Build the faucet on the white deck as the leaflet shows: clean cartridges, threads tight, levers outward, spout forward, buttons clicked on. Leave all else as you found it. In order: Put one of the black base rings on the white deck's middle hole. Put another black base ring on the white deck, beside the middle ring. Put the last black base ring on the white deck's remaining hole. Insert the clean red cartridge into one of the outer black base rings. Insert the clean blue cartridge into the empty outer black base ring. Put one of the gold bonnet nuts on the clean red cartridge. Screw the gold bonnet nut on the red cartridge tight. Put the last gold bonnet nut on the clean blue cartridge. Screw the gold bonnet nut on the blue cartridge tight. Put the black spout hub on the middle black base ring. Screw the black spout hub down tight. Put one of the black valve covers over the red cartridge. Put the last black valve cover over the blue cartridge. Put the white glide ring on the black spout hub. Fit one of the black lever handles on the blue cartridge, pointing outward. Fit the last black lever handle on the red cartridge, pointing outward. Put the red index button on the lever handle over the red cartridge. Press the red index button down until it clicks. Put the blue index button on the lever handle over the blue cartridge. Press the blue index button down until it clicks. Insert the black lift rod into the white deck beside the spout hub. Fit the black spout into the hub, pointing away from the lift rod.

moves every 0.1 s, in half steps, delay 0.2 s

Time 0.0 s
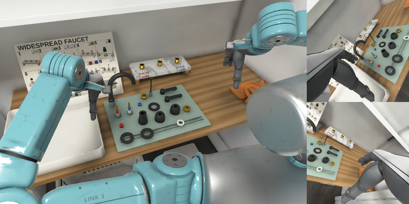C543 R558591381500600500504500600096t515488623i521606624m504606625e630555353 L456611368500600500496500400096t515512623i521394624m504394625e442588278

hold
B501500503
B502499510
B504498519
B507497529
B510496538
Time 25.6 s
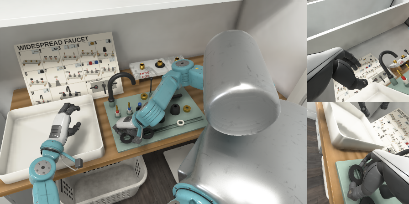C543 R473671378500600500415500552033t515514611i515579612m506544566e531626430 L431639378516551584508584447040t515481624i521425625m504426625e453652263

R510426513e504454513
R515412524e514428523
R525410540e531426532 L500500500
R534416556e552426542
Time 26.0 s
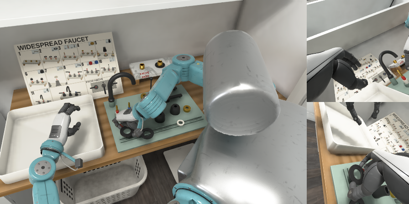C543 R474660380500600500415500552033t515514611i515579612m506545563e530618431 L431639378516551584508584447040t515481624i521425625m504426625e453652263

R541430571e574438554
R542444584e587456552
R540460593
R539472598
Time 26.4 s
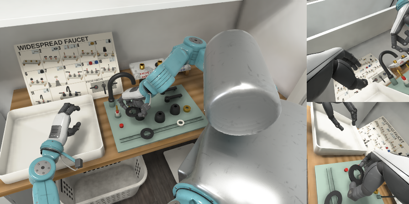C543 R481642391500600500415500552033t515514611i515579612m506545563e541603440 L431639377516551584508584447040t515481624i521425625m504426625e453652263

R535484602
R529490605
R524496608
R518502608
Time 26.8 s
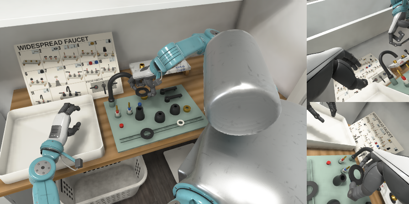C543 R489636411500600500415500552033t515514611i515579612m506545563e561602450 L431639378516551584508584447040t515481624i521425625m504426625e453652263

R514508609
R508512609
R502516609
R497518609
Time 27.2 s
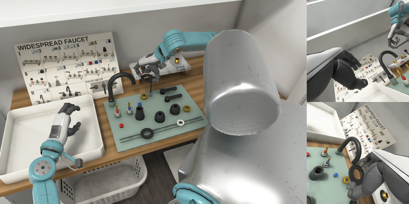C543 R493636434500600500415501552033t515514611i515579612m506545563e578605453 L431639378516551584508584447040t515481624i521425625m504426625e453652263

R493522607
R487524604
R481528604
R476532601
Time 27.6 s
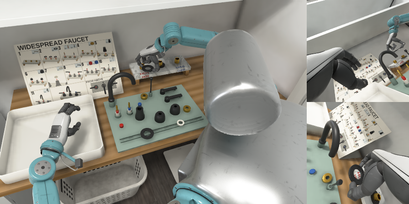C543 R493640457501600499415501552033t515514611i515579612m506545563e584608453 L431639378516552584508584447040t515481624i521425625m504426625e453652263

R473536593
R472538580
R476538556e468508498
R482534534
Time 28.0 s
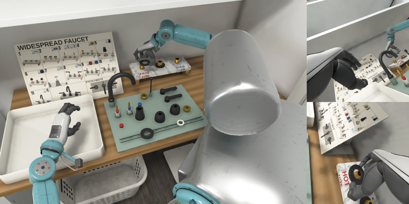C543 R489646478501600499415501552033t515514611i515579612m506545563e579611453 L431639378516552584508584447040t515481624i521425625m504426625e453652263

R490518515
hold
hold
hold
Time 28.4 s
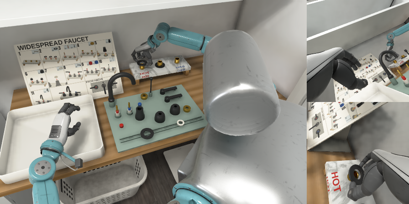C543 R485653487501600499415501552033t515514611i515579612m506545563e574613452 L431639378516552584508584447040t515481624i521425625m504426625e453652263

R500502500503500500500
R500504500504500499500
R500508497503500497500
R500512497
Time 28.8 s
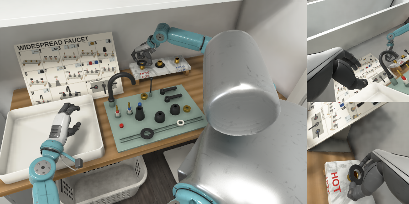C543 R485653487500600501415500552033t515514611i515579612m506545563e574613452 L431639378516552584508584447040t515481624i521425625m504426625e453652263

R500516500
R500520500
R500522500
R499522499
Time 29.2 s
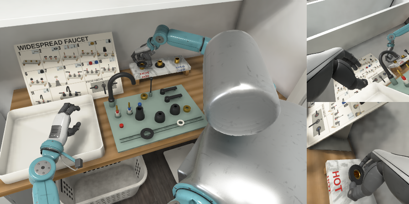C543 R485655487502600502415500552033t515514611i515579612m506545563e574614452 L431639378516551584508584447040t515481624i521425625m504426625e453652263

R500514500
hold
hold
hold
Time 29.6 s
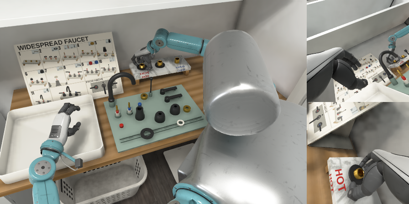C543 R485659487502600502415500552033t515514611i515579612m506545563e574616452 L431639378516552584508584447040t515481624i521425625m504426625e453652263

R500498500t500503499i501497499
R500496500t500501500i500499500
R500494500t500499502i500501502
R500494500i500502503
Rt500499503i500502504
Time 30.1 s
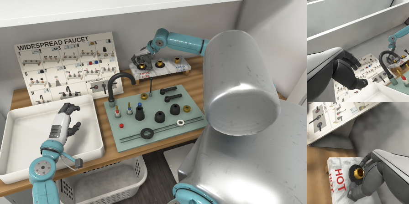C543 R485659487502600502415500552034t515513611i516580612m506545563e574615452 L431639378516551584508584447040t515481624i521425625m504426625e453652263

R500494500
R500476500t500498502m500499503
R500456497t500498501i500501500m500499507
R502440490i500501500m500498507
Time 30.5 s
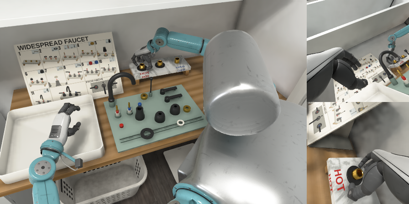C543 R485658487502600502415500552037t515512615i515583616m506545563e574615452 L431639378516552584508584447040t515481624i521425625m504426625e453652263

R507438479t500499500m500500506
R516444454t500499500i500501500m500500505
R524456424e541478502
R527468404
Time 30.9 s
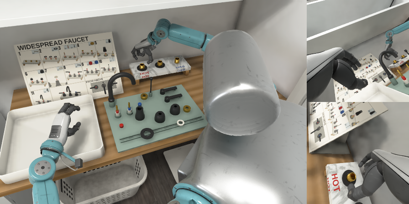C543 R486646484501600502415500552039t515510615i515584616m506543571e575611453 L431639378516551584508584447040t515481624i521425625m504426625e453652263

R529482394
R524494390
R522500387497500500500
R517506386
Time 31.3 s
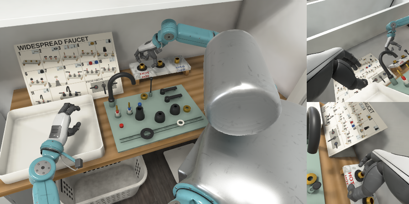C543 R492640463501600503415500552039t515509615i515584616m506543574e583608453 L431639378516551584508584447040t515481624i521425625m504426625e453652263

R515510386m500500501
R512514386
R507518387497500500500e463496499
R506520388
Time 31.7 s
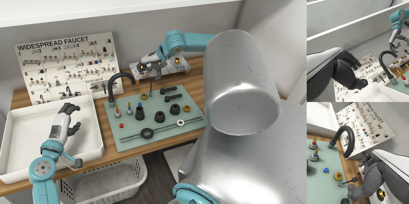C543 R495641440501600502415500552039t515509615i515584616m506543574e583608453 L431639378516551584508584447040t515481624i521425625m504426625e453652263

R503522388
R499526390
R495530391
R493538392
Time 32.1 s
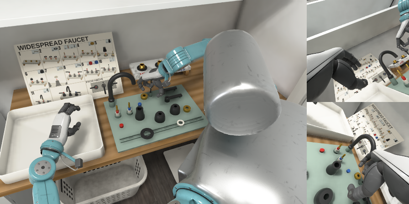C543 R497645416501600501415500552039t515509615i515584616m506543574e573608452 L431639378516552584508584447040t515481624i521425625m504426625e453652263

R492544397497500500500e400518463
R489552408e409520458
R489558422e423510458
R492556449e451512470
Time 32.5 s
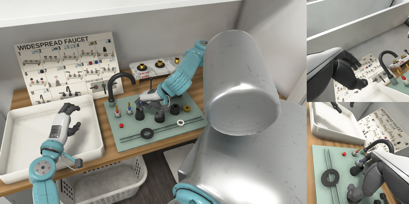C543 R495652396501600501415500552039t515509615i515584616m506543574e552612447 L431639378516552584508584447040t515481624i521425625m504426625e453652263

R495546474e476516484
R500528492
R499510499
hold
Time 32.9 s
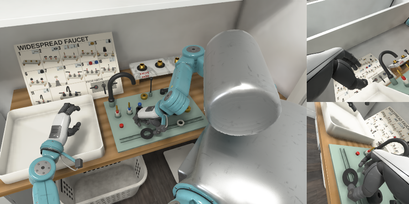C543 R493664384501600500415500552039t515509615i515584616m506543575e541615440 L431639378516551584508584447040t515481624i521425625m504426625e453652263

hold
R501512501t500499501i500501501
R501524501
R500526500
R499522501
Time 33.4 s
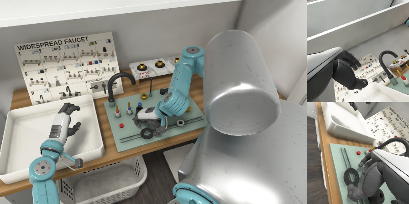C543 R493666384501600500415500552040t515509616i515585616m506543574e541616440 L431638378516551584508584447040t515481624i521425625m504426625e453652263

R500518500
R500514500
hold
Rt500501500
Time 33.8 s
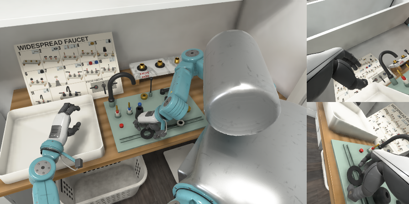C543 R493671384501600500415501552041t515508616i515585617m506543575e541619440 L431639378516552584508584447040t515481624i521425625m504426625e453652263

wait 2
Rt500505493i500495493
hold
Rt501504493i501495492
R500500500t500500501i500500501
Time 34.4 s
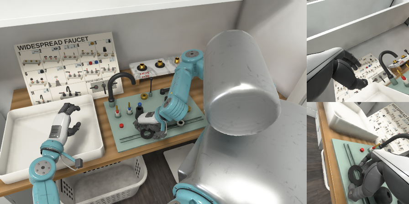C543 R493672384501600500415501552035t515512613i515581613m506543575e541620440 L431639378516552584508584447040t515481624i521425625m504426625e453652263

Rt500502502i500497502m500500499
Rt500505502i500494502m500500497
Rt500506500i501493499
Rt500507499m500500497
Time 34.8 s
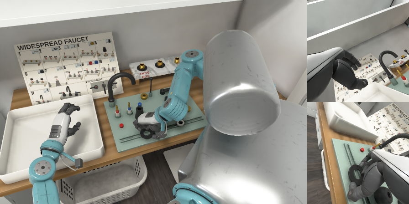C543 R493672384501600500415501552034t515513611i515580612m506543574e541620440 L431639378516551584508584447040t515481624i521425625m504426625e453652263

Rm500500497
Rm500500497
Rm500500497
hold
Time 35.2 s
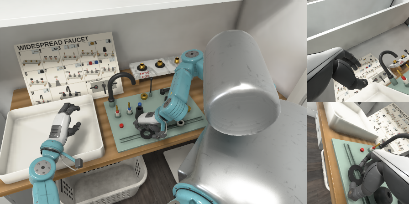C543 R493672384501600500415501552032t515514611i516579612m506543570e541620440 L431639378516551584508584447040t515481624i521425625m504426625e453652263

R500498500m500500497
R500492500
R500484500t501506499m500500497
R500480500
